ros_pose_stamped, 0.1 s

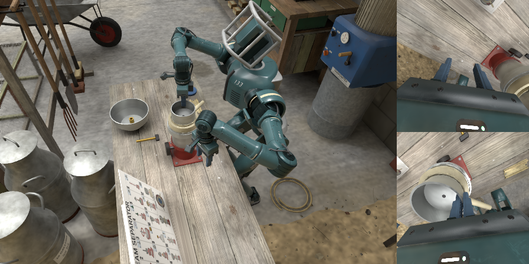R 383 62 1021, 0 0 -100, -26 -97 0, 4. L 371 371 990, 1 0 -100, 34 -94 1, 52. Base. Camera 563 994 1854, -18 -65 -74, -97 25 1
right_pose: {position: {x: 0.3826, y: 0.0617, z: 1.0206}, orientation: {x: -0.991, y: 0.132, z: 0.001, w: 0.000}}
right_gripper: {position: 0.0042}
left_pose: {position: {x: 0.3706, y: 0.3707, z: 0.9902}, orientation: {x: 0.985, y: 0.170, z: 0.005, w: 0.003}}
left_gripper: {position: 0.0517}
base: {forward: 0.0000, left: 0.0000, turn_left: 0.000}

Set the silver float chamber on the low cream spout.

right_pose: {position: {x: 0.3824, y: 0.0616, z: 1.0141}, orientation: {x: -0.991, y: 0.131, z: 0.001, w: 0.001}}
right_gripper: {position: 0.0002}
left_pose: {position: {x: 0.3704, y: 0.3706, z: 0.9904}, orientation: {x: 0.985, y: 0.170, z: 0.005, w: 0.003}}
left_gripper: {position: 0.0523}
base: {forward: -0.0001, left: 0.0001, turn_left: 0.000}
